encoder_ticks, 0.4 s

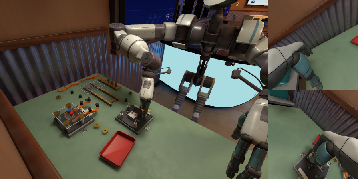R joints 110 55 -96 121 53 -63 61, 675 -143 114, -1 0 -100, 97 26 0, 3, tips 21 42 153, 24 74 155, 9 55 79. L joints 84 40 -42 102 46 -93 39, 811 219 241, 1 -1 -100, -100 0 -1, 119, tips 21 14 152, 30 -130 154, 6 -130 154. Torso joints 481. Base. Camera 1167 80 600, -70 -43 -56, -55 84 4
3303,2674,954,3428,2648,1336,2746,3,21,42,153,24,74,155,9,55,79,3007,2505,1569,3205,2567,993,2496,119,21,14,152,30,-130,154,6,-130,154,481,0,0,2048

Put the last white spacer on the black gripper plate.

3293,2683,945,3439,2612,1358,2768,0,25,53,150,25,64,152,9,55,79,3003,2506,1567,3204,2566,996,2496,119,21,14,152,30,-130,154,6,-130,154,483,0,0,2048
